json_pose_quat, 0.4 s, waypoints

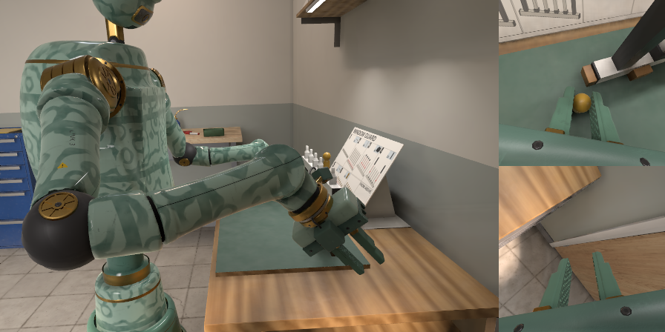R 524 -388 168, 68 1 -73, 70 -32 65, 28. L 533 357 42, 58 -34 -74, -50 -86 0, 20. Base. Camera 319 -891 455, 4 97 -23, 100 -5 -3
{"right": {"position": [0.524, -0.388, 0.168], "rotation": [0.212, 0.754, 0.545, 0.299], "gripper": 0.028}, "left": {"position": [0.533, 0.357, 0.042], "rotation": [0.094, 0.901, -0.243, 0.346], "gripper": 0.020}, "base": [0.000, 0.000, 0.000]}

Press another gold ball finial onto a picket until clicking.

{"right": {"position": [0.525, -0.388, 0.168], "rotation": [0.205, 0.755, 0.546, 0.300]}, "left": {"position": [0.526, 0.342, 0.093], "rotation": [0.093, 0.901, -0.245, 0.345], "gripper": 0.000}}
